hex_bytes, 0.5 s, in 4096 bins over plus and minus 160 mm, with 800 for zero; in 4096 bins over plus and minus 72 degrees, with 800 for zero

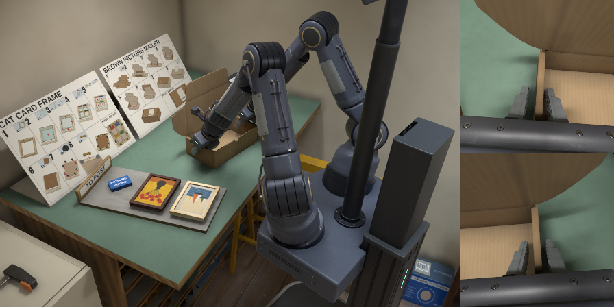R 39 876 1415, -40 84 37, 68 0 74, 26. L -116 877 1244, -40 84 37, 68 0 73, 26. Base. Camera 1803, 0 58 81, 100 0 0

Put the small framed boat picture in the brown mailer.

8FA95C4028277706A7C2792569C41D7DC773946C28800800800
